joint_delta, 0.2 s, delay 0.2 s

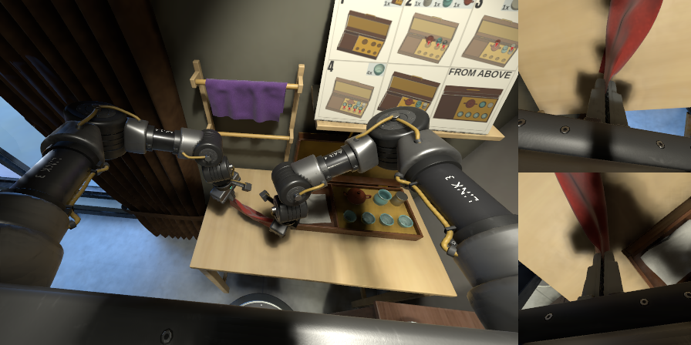R joints 83 3 -118 110 -67 -28 132, 412 -48 112, 20 3 -98, 89 -43 17, 2. L joints 82 22 -112 99 -60 -19 48, 508 144 112, 15 -7 -99, -88 44 -17, 2. Torso joints 888. Base. Head 5 52. Camera 126 6 758, 62 5 -78, 8 -100 0

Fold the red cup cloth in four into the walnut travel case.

R468471485497492462533502 L474520490531518459500502 B500500500 E500500
